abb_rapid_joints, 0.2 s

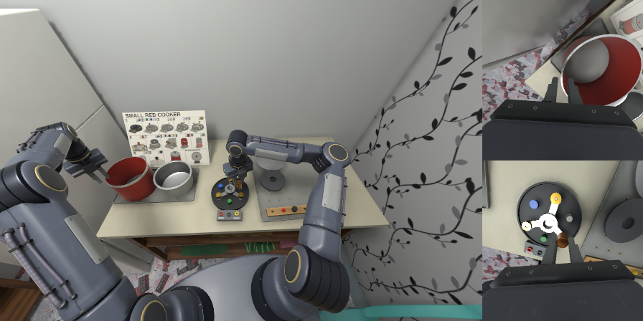R joints 30 66 81 101 -76 96 55, 450 -111 926, 0 -1 -100, 21 -98 1, 22. L joints 10 45 -18 51 -6 78 12, 578 438 965, -1 0 -100, 55 -83 0, 18. Torso joints 493. Base. Head -14 47. Camera 51 -19 1506, 66 -17 -74, -25 -97 0
T_ROB_R: MoveAbsJ [30.4,66.3,81.1,101.4,-76.0,96.3,55.1], vmax, fine, tool0;
T_ROB_R: g_MoveTo 22.3;
T_ROB_L: MoveAbsJ [10.3,44.7,-18.4,51.0,-5.9,78.2,11.8], vmax, fine, tool0;
T_ROB_L: g_MoveTo 18.4;
Set_torso [493.1];
Set_base [0.0,0.0,0.0];
Set_head [-14.4,47.3];

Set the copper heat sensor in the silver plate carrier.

T_ROB_R: MoveAbsJ [25.0,68.9,78.8,97.2,-77.7,95.5,51.9], vmax, fine, tool0;
T_ROB_R: g_MoveTo 0.0;
T_ROB_L: MoveAbsJ [10.3,44.6,-18.4,51.0,-5.9,78.3,11.8], vmax, fine, tool0;
Set_base [0.0,0.1,0.0];
